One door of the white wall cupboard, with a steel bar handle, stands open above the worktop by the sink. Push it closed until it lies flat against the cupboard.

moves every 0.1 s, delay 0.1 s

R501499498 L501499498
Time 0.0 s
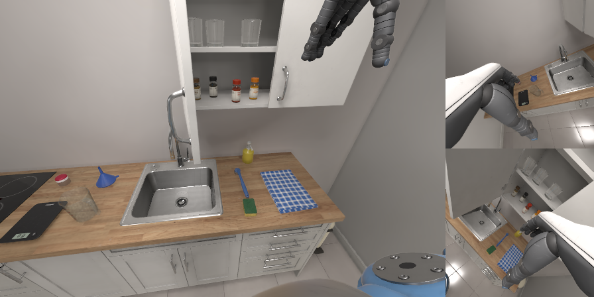C533 R564506356501600501459500591136t521485675i530648677m506649678r482650673l460647646e657502275 L357495306500600500541500409136t521516675i530352677m506351678r482350673l460353646e338504196

L507499501501501500500
L516499505503504500500
L530498511506507500500
L541498515509509500500
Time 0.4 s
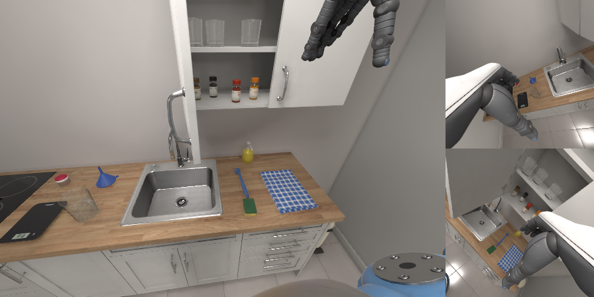C533 R564506356501600501459500591136t521485675i530648677m506649678r482650673l460647646e657502275 L361495309500600503537503407136t521516675i530352677m506351678r482350673l460353646e338503196

L550497519510511500500e501497506
L553497521511512500500e502495507
L554497522511512499500e502495510
L554498521511512499500e501497512
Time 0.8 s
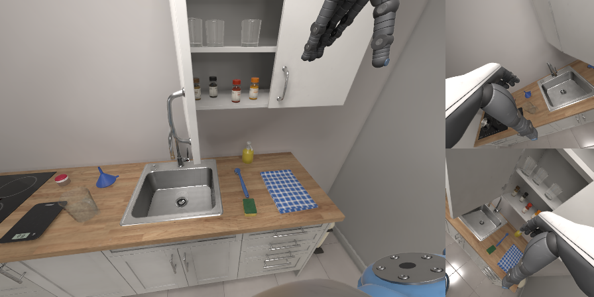C533 R564506356501600501459500591136t521485675i530648677m506649678r482650673l460647646e657502275 L381495318500599517523516404136t521516675i530351677m506351678r482350673l460353646e339502199

L553499521511512498500e501498513
L553498521512512498500e501498514
L552498522512513498500e502497516
L552498521512513499500e502496518
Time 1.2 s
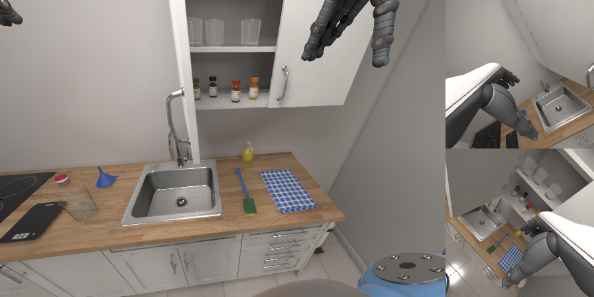C533 R564506356501600500459500591136t521485675i530648677m506649678r482650673l460647646e657502275 L403494329504595530506530405136t521516675i530351677m506351678r482350673l460353646e340500204

L553498521512512499500e503496520
L553499520512512498500e504496522
L553499520512513498500e504497524
L553499520512513498500e505496526
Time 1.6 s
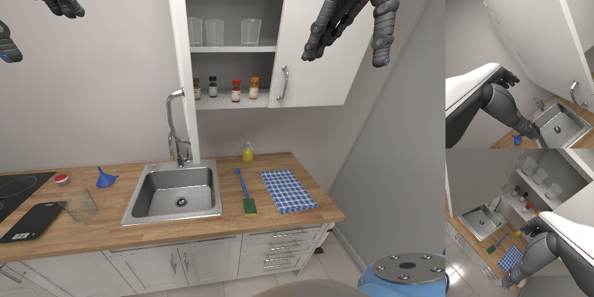C533 R564506356501600501459500591136t521485675i530648677m506649678r482650673l460647646e657502274 L427493340511589545488546412136t521516675i530351677m506351678r482350673l460353646e342497214

L552499519512513498500e506496527
L551500518511512499500e507496528
L545500514510511499500e507497525
L537501509509509499500
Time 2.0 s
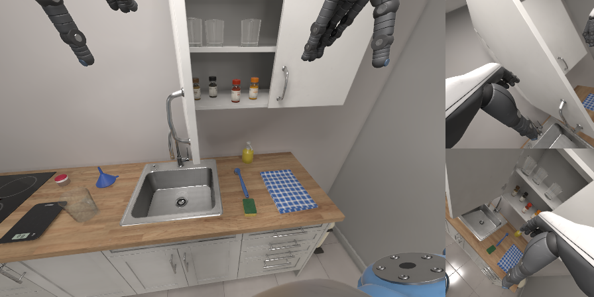C533 R564506356501600501459500591136t521485675i530648677m506649678r482650673l460647646e657502274 L446493348518583553475556421136t521516675i530351677m506351678r482350673l460353646e344494222

L530500504507506498500
L526500502505503498500
L525500502503501498500
L526501503503501498500e512489516
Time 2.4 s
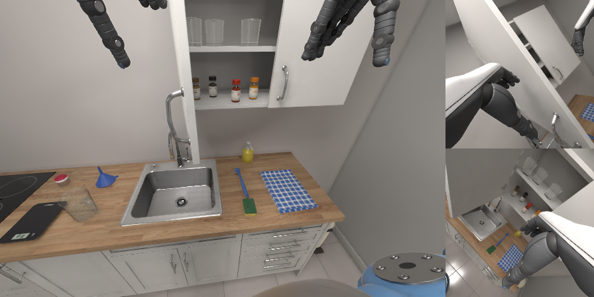C533 R564506356501600500459500591136t521485675i530648677m506649678r482650673l460647646e657501274 L459493352523578558470563428136t521516675i530351677m506351678r482350673l460353646e347492229

L533502506503501498500
L541502511503500499500
L549502517504500499500
L552502521504500498500e533486542
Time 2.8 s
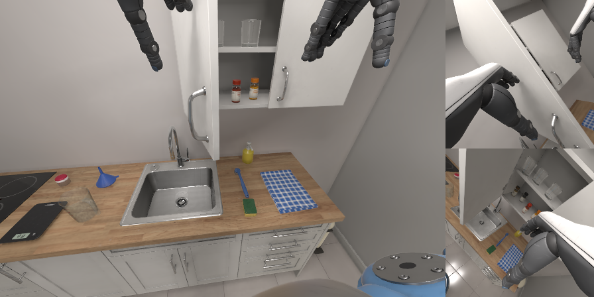C533 R564506356501600501459500591136t521485675i530648677m506649678r482650673l460647646e657502275 L474494356525575561471566431136t521516675i529352677m506351678r482350673l460353646e354487238

L552503525504500498500i501499500e535489544
L549502528505500498500e536493546
L546502531505500498500e537499548
L542501534505500498500e537502548
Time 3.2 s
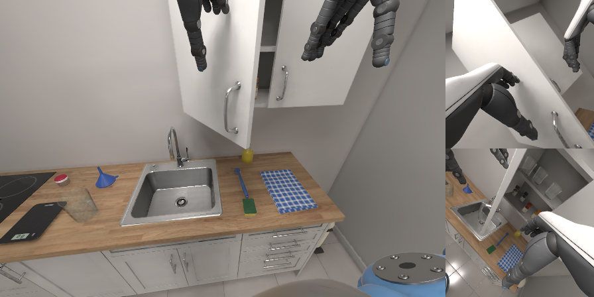C533 R564506356501600500459500591136t521485675i530648677m506649678r482650673l460647646e656502274 L495495368526571565473570434136t521516675i530353677m506351678r482350673l460353646e367481255

L539501538505500498500e538506547
L536501541505500498500
L534502544504500498500
L532501547504499498500
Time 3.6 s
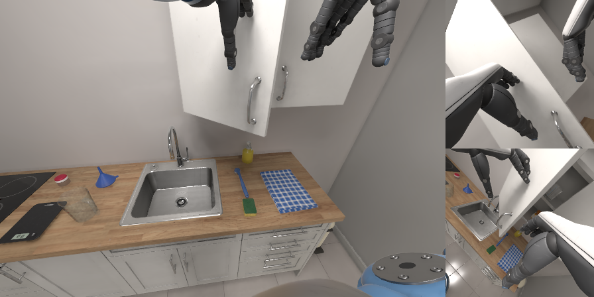C533 R564506356501600501459500591136t521485675i530648677m506649678r482650673l460647646e656501274 L512496385528568568474573437136t521516675i530353677m506351678r482350673l460353646e383482272

L529501549505499498500
L525501550505500498500
L520500552504500498500e535520535
L515499552504499498500e536520532
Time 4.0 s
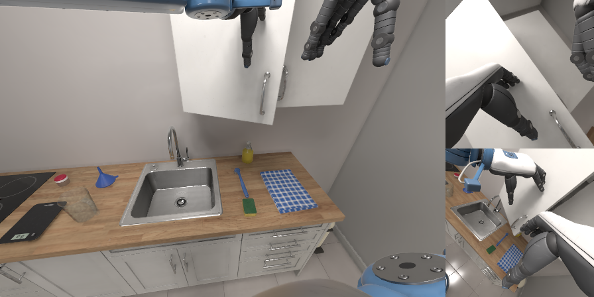C533 R564506355501600501459500591136t521485675i530648677m506649678r482650673l460647646e655501273 L524496406529565570475576440136t521516675i530353677m506351678r482350673l460353646e398487287

L511499549504499498500e534521529
L507500545504499498500e530522526
L503499540e527520522
L501498534503500498500e524518518
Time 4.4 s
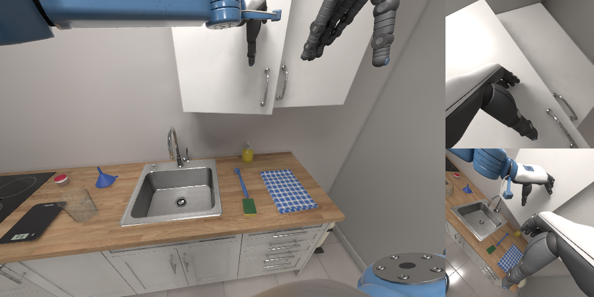C533 R563506355501600501459500591136t521485675i530648677m506649678r482650673l460647646e655501273 L529497426529563572476578442136t521516675i530353677m506351678r482350673l460353646e411493297

L499498527
L498498520503499499500
L497497514
L497498510e510514511
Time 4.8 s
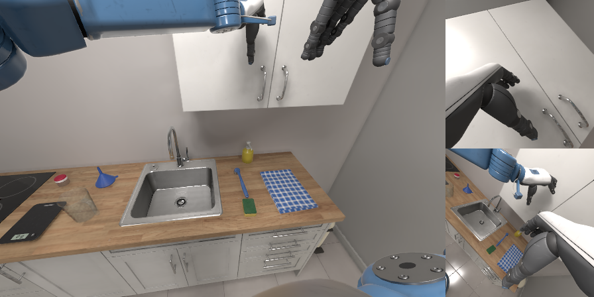C533 R563506355501600501459500591136t521485675i530648677m506649678r482650673l460647646e655501273 L530497437530561573476579444136t521516675i530353677m506351678r482350673l460353646e419497302

L496498506e507513510
hold
hold
hold
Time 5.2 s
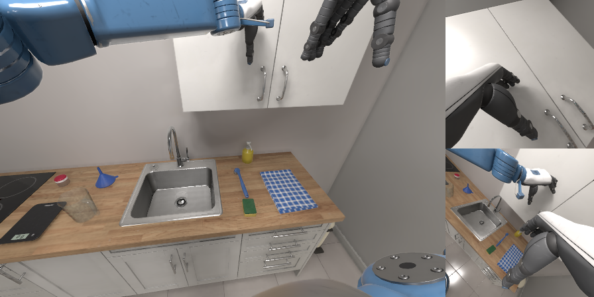C533 R563506355501600501459500591136t521485675i530648677m506649678r482650673l460647646e656501273 L529497441530560574477580444136t521516675i530353677m506351678r482350673l460353646e420500304

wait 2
L499498497
L499498495
L498497495
hold
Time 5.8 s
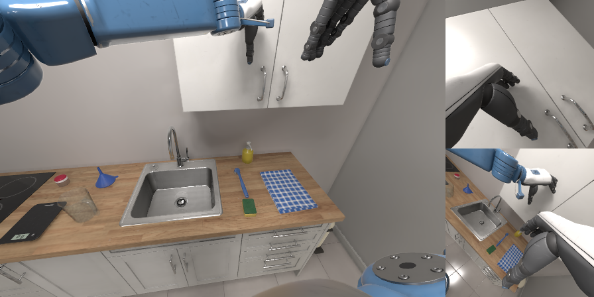C533 R563506355501600500459500591136t521485675i530648677m506649678r482650673l460647646e656501273 L529497440530560574477580444136t521516675i530353677m506351678r482350673l460353646e419500304

L498498497
hold
hold
L497498484
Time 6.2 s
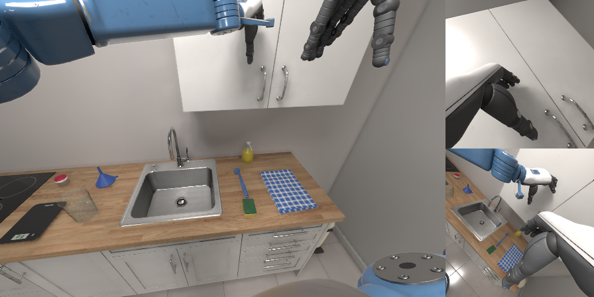C533 R563506355501600500459500591136t521485675i530648677m506649678r482650673l460647646e656501273 L529497440530560574477580444136t521516675i530353677m506351678r482350673l460353646e419500304

L495498469
L493498456
L492499450
L491499446
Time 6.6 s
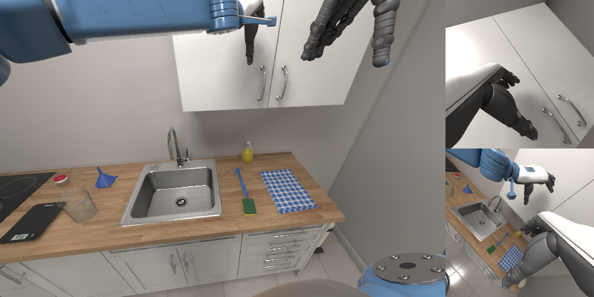C533 R563506355500600500459500591136t521485675i530648677m506649678r482650673l460647646e655501272 L527497428530559575478580445136t521516675i530353677m506351678r482350673l460353646e411499301

L492499448
L494500456
L497500467
L499501482
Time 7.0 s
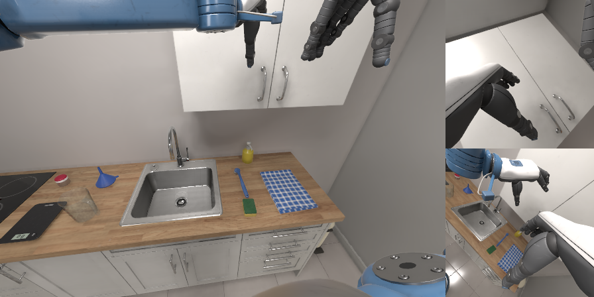C533 R564506355501600501459500591136t521485675i530648677m506649678r482650673l460647646e656501274 L525496408530559575478581445136t521516675i530353677m506351678r482350673l460353646e400495295

hold
hold
L498499498
hold
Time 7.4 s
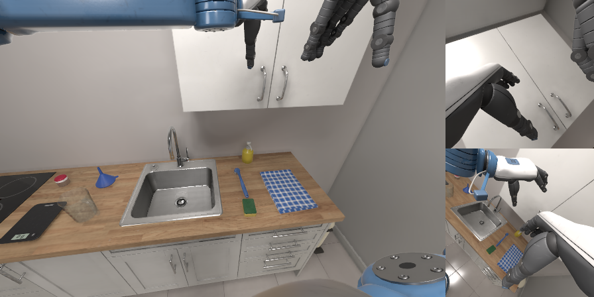C533 R564506356500600500459500591136t521485675i530648677m506649678r482650673l460647646e656501273 L525497407530560574477580444136t521516675i530353677m506351678r482350673l460353646e399494294

hold
L498498495
L498498495
hold
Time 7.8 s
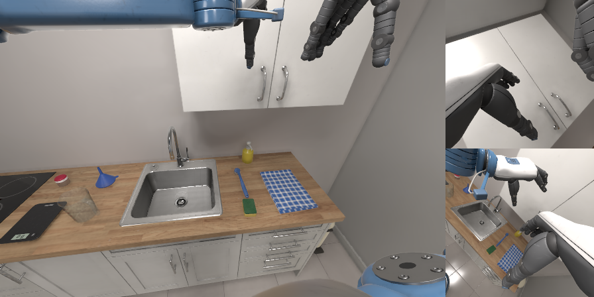C533 R563506355501600501459500591136t521485675i530648677m506649678r482650673l460647646e656501273 L525497406530560574477580444136t521516675i530353677m506351678r482350673l460353646e398494293

hold
hold
L499499498
hold
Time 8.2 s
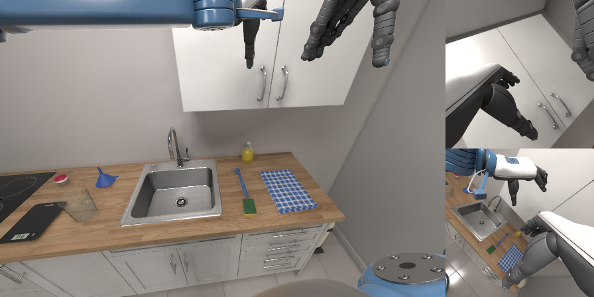C533 R564506355501600500459500591136t521485675i530648677m506649678r482650673l460647646e656501273 L524497406530560574477580444136t521516675i530353677m506351678r482350673l460353646e398494293

hold
hold
hold
hold
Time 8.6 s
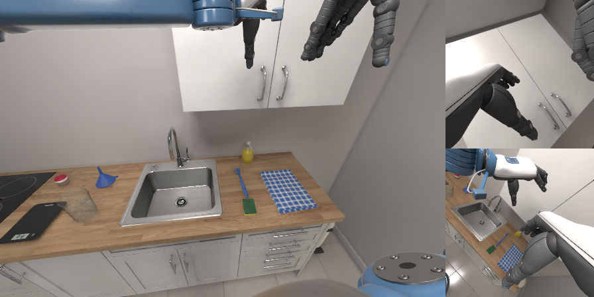C533 R563506355501600500459500591136t521485675i530648677m506649678r482650673l460647646e656501273 L524497406530560574477580444136t521516675i530353677m506351678r482350673l460353646e398494293

hold
hold
hold
hold
hold
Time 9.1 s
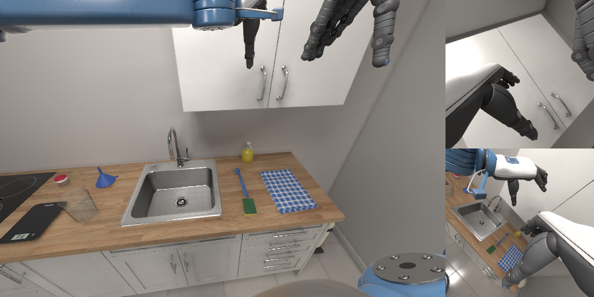C533 R564506355501600500459500591136t521485675i530648677m506649678r482650673l460647646e656501273 L524497406530560574477580444136t521516675i530353677m506351678r482350673l460353646e398494293

hold
hold
hold
hold
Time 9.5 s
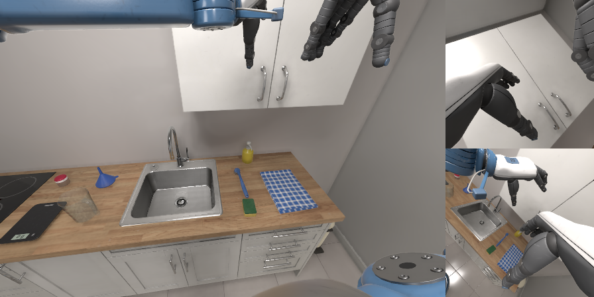C533 R563506355501600500459500591136t521485675i530648677m506649678r482650673l460647646e656501273 L524497406530560574477580444136t521516675i530353677m506351678r482350673l460353646e398494293

done
